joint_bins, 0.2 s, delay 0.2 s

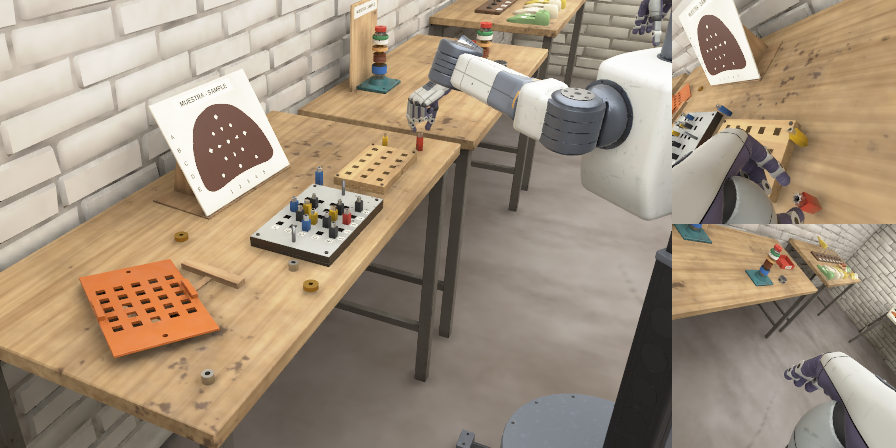R joints 117 74 -72 128 -95 113 -106, 398 -341 327, 0 0 -100, 88 -48 0, 96, tips 15 -12 123, 21 106 124, 4 106 125, -13 107 122, -28 104 102. L joints 93 4 -107 51 74 -101 126, 678 121 71, 0 0 -100, -16 -99 0, 13, tips 15 -27 124, 15 -67 126, 7 -43 74, -10 -40 66, -21 -40 59. Torso joints 657. Base. Camera -732 1107 726, 77 -40 -49, -46 -89 0

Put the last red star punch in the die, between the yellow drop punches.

128 128 128 128 128 128 128 255 128 128 128 128 128 128 128 128 128 128 128 128 128 128 128 123 126 128 124 126 130 130 33 128 128 128 128 128 128 128 128 128 128 128 128 128 128 128 128 128 128 128
